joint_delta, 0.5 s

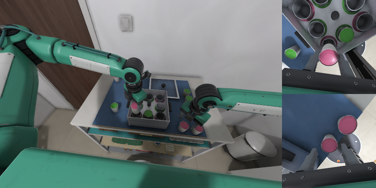R joints 92 56 -98 138 -94 85 -52, 386 -208 98, 0 0 -100, -71 -70 0, 62. L joints 108 30 -102 125 101 -78 48, 417 66 168, 0 -1 -100, -71 -70 0, 48. Torso joints 657. Base. Camera 134 8 567, 67 8 -74, 11 -99 0

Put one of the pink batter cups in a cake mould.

R467497478493452480501500 L453488450502424541519497 B500500500
